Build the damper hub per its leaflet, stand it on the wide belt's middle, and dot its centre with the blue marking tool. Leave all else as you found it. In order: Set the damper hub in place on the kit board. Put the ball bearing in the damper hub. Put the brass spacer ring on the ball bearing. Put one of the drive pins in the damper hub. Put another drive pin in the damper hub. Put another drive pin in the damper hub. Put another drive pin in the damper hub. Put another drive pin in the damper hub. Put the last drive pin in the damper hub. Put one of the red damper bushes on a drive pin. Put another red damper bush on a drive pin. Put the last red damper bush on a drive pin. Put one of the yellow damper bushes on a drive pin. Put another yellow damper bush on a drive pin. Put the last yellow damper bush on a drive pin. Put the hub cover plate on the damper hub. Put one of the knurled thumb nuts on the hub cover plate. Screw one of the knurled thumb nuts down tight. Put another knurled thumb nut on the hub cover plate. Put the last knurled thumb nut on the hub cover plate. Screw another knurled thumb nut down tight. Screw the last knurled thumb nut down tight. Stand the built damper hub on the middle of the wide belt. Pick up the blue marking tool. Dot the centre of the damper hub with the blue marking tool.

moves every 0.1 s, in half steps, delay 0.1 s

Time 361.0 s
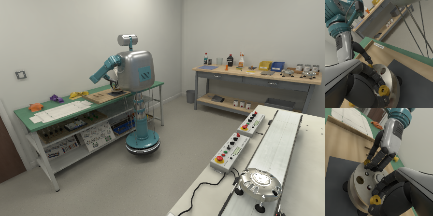C524 R352657812500600499400500502019t514528624i524560625m507563625e443617839 L333656793499600500418500443017t515470624i524435626m506441625e311604711

R502500501502590501500t500499500i500501500m500501500 L501500494498588499500t500501500i500499500m500499500
R502500501502546501500t500498500i500502500 L501500494498544499500t500502500i500499500m500498500
Rt500497500i500502500m500502500 L499500497497514501500t500502500i500498499m500498499
Rt500497500i500502500m500503500 L499500497t500503500i500497499m500498499
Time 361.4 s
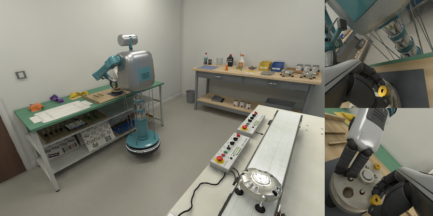C524 R352657813500600500419500558022t514527624i525563626m507565626e439626825 L333656793500600501400500499021t515472624i524434626m506438626e313600726

Rt501496500i500508500m500506500 Lt500504500i500495499m500492499
Rt501498500i499509499 Li500497500m500491500
Rt501499500i499508499 Lm500493500
Rt501506500i499496500m499495500 Lt500496501i500503501m500503501
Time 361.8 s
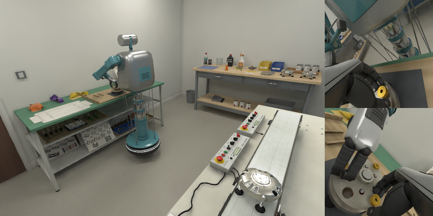C524 R352657813500600500419500559032t514523624i524570625m507570625e439626825 L333656792500600500400500500031t515476624i524430625m506430625e313600727

Ri500497501 Li500504500m500504500
Rt501506500i500496500m500494500 Lt500495500i500505500m500505500
Rt500505500i500494500m500495500 Lt500495500i500506500m500505500
Rt500499500m500495500 Lt500495500i500505500m500505500
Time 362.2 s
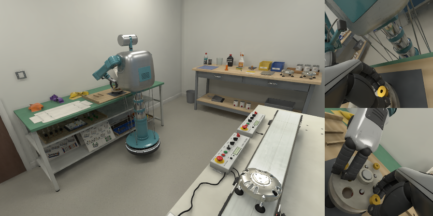C524 R352657813500600500419500559024t515528624i524568626m506565625e439626825 L333656792500600500400500500024t515472625i524434625m506432625e313600727

Ri500495500m500499500 Li500501500m500505500
Ri500494500 Lt500498499i500503499m500501499
Rt500503500i500499500m500498499 Lt501494498i499505499m500502499
Rt501507499i499497499m500495499 Lt501489497i499507498m500504498
Rt501510498i499496498m500494498 Lt501488497i499507498m500506498
